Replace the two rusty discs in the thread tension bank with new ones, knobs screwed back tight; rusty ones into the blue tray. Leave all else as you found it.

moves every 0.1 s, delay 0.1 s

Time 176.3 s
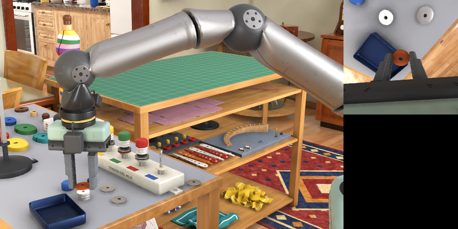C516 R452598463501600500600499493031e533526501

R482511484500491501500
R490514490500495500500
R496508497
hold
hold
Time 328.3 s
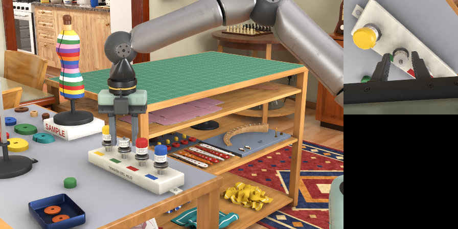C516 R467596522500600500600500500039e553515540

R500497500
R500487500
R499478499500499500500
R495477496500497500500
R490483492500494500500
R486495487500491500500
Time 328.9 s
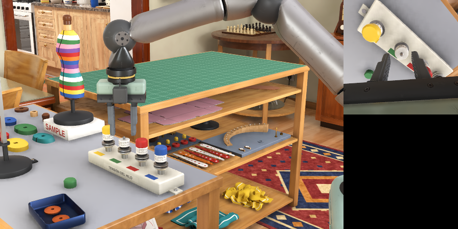C516 R467588521500600500600500502039e554513539

R482505485500489500500
R478511481500486500500
R475513479500484500500
R474513477500483500500
R474513478500483500500
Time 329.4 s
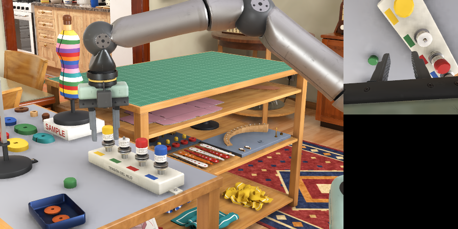C516 R456590512500600500597500526039e543521533

R474514478500483501500
R475514479500484501500
R478512481500486500500
R482511485500488500500
R488513490500492501500
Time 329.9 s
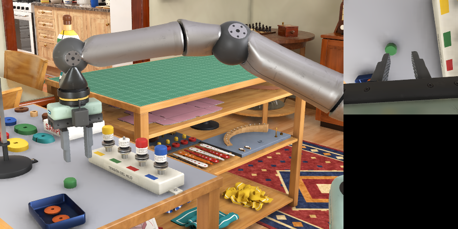C516 R443597500501600500584500554039e530536522

R493513495501496501500
R497507498
R499502499500500500500
hold
hold
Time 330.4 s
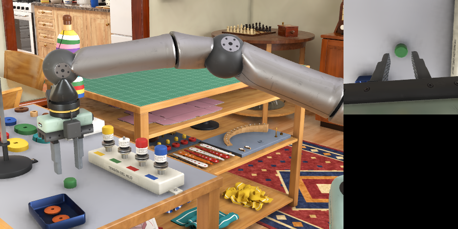C516 R439602497500600500580500561039e527541518

R501509500
R501517500
R500520500e498509507
R500518500e498509506
R500512501
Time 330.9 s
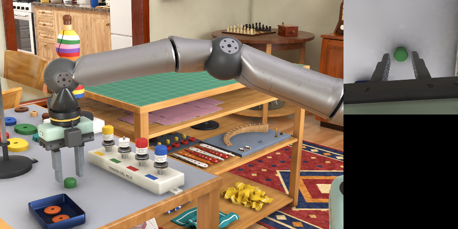C516 R439608496500600500580500561039e526543519

R500504500
hold
hold
R500500500500500500461
hold
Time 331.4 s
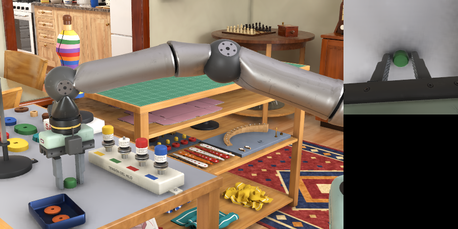C516 R439611497500600500580500560039e526544520

hold
hold
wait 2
R500497500
R501492500500499500500
R504480503500497500500
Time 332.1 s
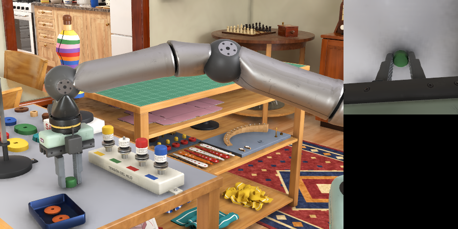C516 R439610497500600500580500561027e526544520

R509470508500494500500
R520468518500487500500
R530473526500481500500
R537475531499477499500
R538477532499475499500
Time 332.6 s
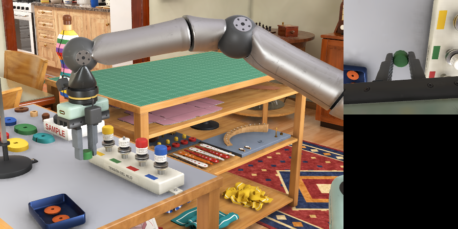C516 R449596506499600500563500578027e534532529

R536479531500476499500e535477533
R533482528500479499500e532482528
R525492521500484499500e524489520
R515501513500490500500
R506505506500495500500
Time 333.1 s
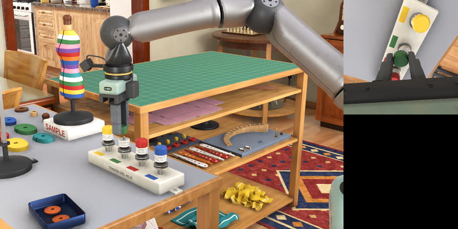C516 R466588520500600500529500596027e552520546

R502503502
R500502500
hold
hold
R500502500
R500503500
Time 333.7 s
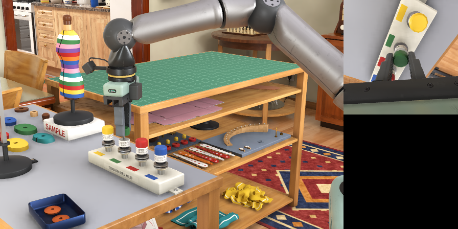C516 R467589521500600500527500596027e553520548

R500504500
R500504500
R500504500
R500503500
R500502500
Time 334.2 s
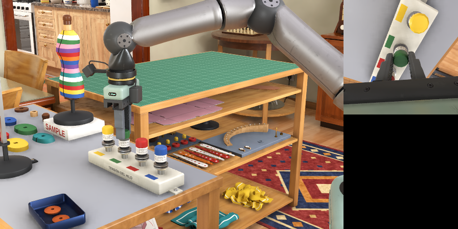C516 R467591522500600500527500596027e553520548

hold
hold
R500502500500523500500
R500502500500546500500
R500502500500554500500
R500502500500555500500e501491488
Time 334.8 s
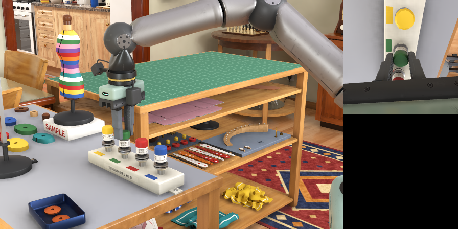C516 R467591522500600500565500576027e553518545

R500502499500555500500
R499501499500555500500
R499501499500555500500
R499501499500555500500
R499501499500555500500e500493488
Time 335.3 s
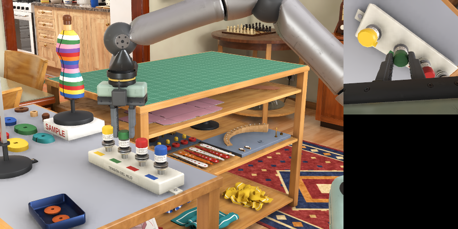C516 R467591522500600500598500481027e554512538

R499501499500555500500
R499501499500555500500
R499501499500555500500
R498501499500555500500
R498501499500554500500
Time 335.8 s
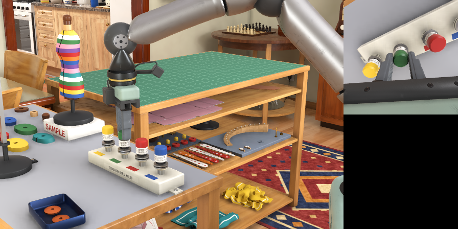C516 R468591522500600500532500405027e554508530

R498501500500554500500e499496489
R498501500500555500500
R498501500500555500500
R498501500501555500500
R498501500501555500500
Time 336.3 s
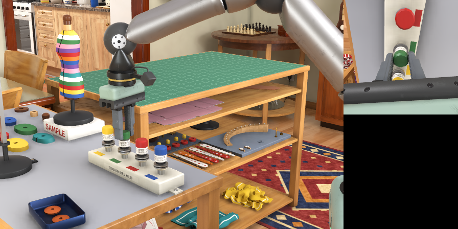C516 R468591521501600500435500424027e554506523

R498501500501555500500
R499501500501555500500e499499489
R499501501501555500500
R499501501500555500500
R499501501500555500500
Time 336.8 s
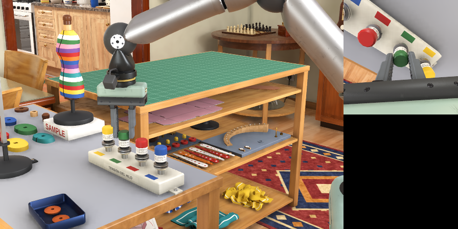C516 R467591521500600500402500519027e553504516

R499501500501555500500
R499501500501555500500
R499501500500554500500
R500501500500550500500
R500501500500531500500
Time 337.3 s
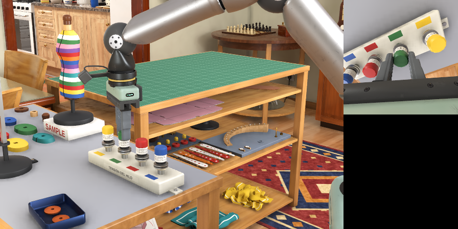C516 R467591521500600500467500594027e552504508

R500501500500511500500
hold
hold
R500501500500500500510
hold
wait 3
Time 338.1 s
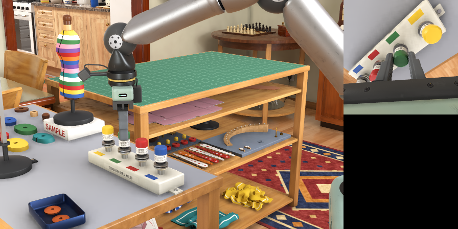C516 R467591521500600500485500599027e552504506

hold
R500499500500496500500
R500499500500477500500e501500509
R500500500500457500500
R500500501500448500500
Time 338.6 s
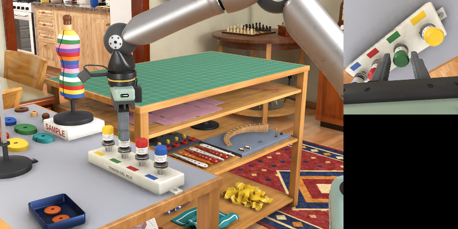C516 R467591521500600500470500595037e552504507

R500500500500447500500
R500500500500447500500
R500500500500447500500
R500500500500447500500
R500500500500447500500
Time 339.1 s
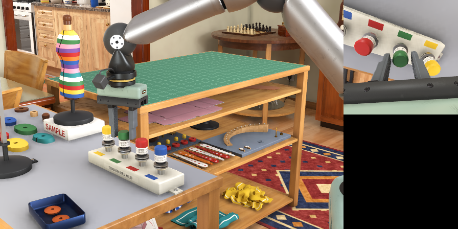C516 R467591521500600500403500525037e553504514

R500500500500447500500e501502516
R500500500500446500500
R500500501500446500500
R500500499500447499500
R500501500500447499500
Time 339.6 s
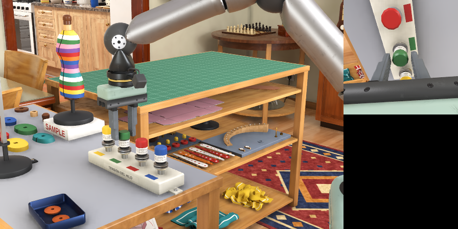C516 R467591521500600500429500430037e554505521

R500501500500447500500
R500500500500447500500
R500500500500447500500e501506516
R500500501500447500500
R500500501500447500500
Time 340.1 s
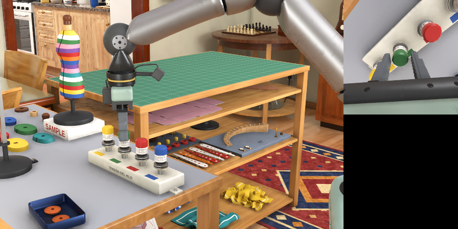C516 R467591521500600500524500403037e554508529

R500500499500447500500
R500500500500447500500
R500500500500447500500
R500500500500447500500e499510517
R500500500500447500500
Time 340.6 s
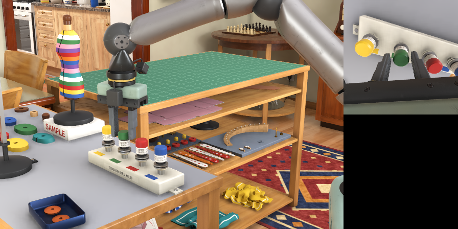C516 R467591521500600500595500470037e554511536

R500500501500447500500
R500500499500447500500
R500501500500447500500
R500500500500447500500
R500500500500450500500e498513514
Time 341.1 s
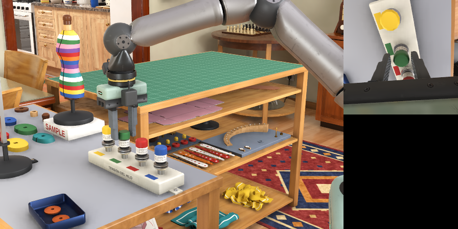C516 R467591521500600500575500566037e553516544

R500500500500469500500
hold
R500500499500499500500
R500501500500500500463
hold
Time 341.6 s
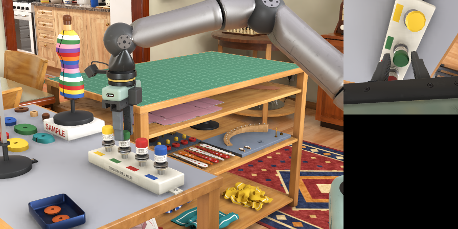C516 R467591521500600500536500593037e553520547

R500500500
hold
R499500500500504500500
R499500500500523500500
R500500500500543500500
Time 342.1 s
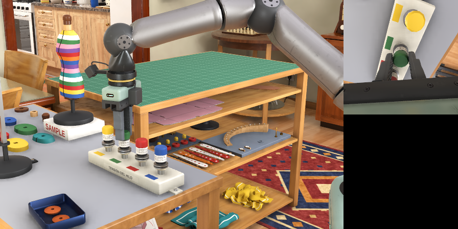C516 R467591522500600500538500592028e553520547

R500500500500552500500
R499500500500554500500
R499500499500554500500e501491488
R499500499500553500500
R499500499500553500500
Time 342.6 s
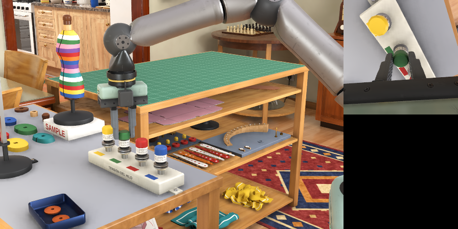C516 R467591522500600500597500523028e554514540

R499500499500553500500
R499500499500553500500
R499500499500553500500
R499500499500553500500e500495488
R499500499500554500500
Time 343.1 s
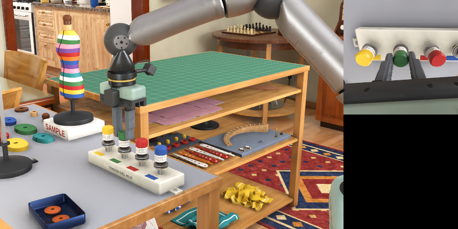C516 R468591522500600500571500429028e554509532

R499500500500554500500
R498500500500553500500
R498500500500553500500
R498499500500553500500
R498499500500553500500e499497489
